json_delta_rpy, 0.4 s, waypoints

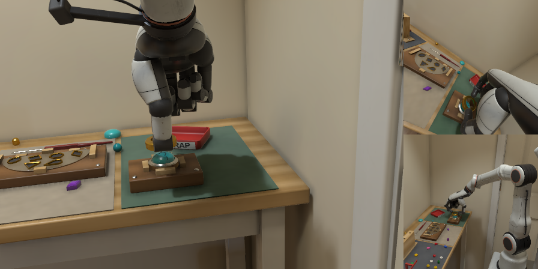R 508 -253 56, 1 0 -100, 100 -1 1, 20, tips 24 37 155, 24 95 156, 9 62 93, -14 58 83, -30 58 75. Camera -144 -270 289, 94 -5 -33, -8 -100 -6

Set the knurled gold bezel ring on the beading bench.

{"arm": {"position": {"x": 1.4, "y": -11.3, "z": 2.8}, "rotation": {"roll": 0.1, "pitch": 0.0, "yaw": 0.0}, "grip": 0.04, "thumb": {"thumb_x": 0.4, "thumb_y": 3.8, "thumb_z": -1.6}, "index": {"index_x": 1.1, "index_y": -3.4, "index_z": -1.5}, "middle": {"middle_x": 0.0, "middle_y": 1.0, "middle_z": -3.1}, "ring": {"ring_x": 0.1, "ring_y": 2.2, "ring_z": -3.4}, "little": {"little_x": -0.3, "little_y": 1.4, "little_z": -3.3}}}
